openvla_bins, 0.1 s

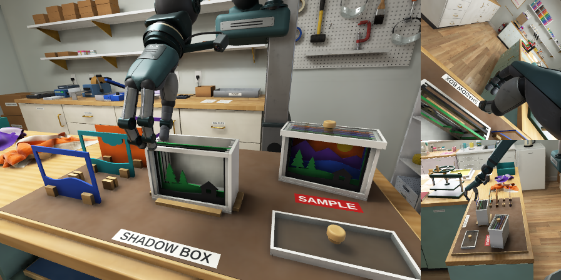R -82 -5 308, -2 96 29, -31 27 -91, 26, tips 15 26 124, 21 68 125, 4 67 125. Base. Camera 263, -3 -94 -34

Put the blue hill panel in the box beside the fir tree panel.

128 128 128 128 128 128 71 128 128 128 128 128 128 128 128 128 128 128 128
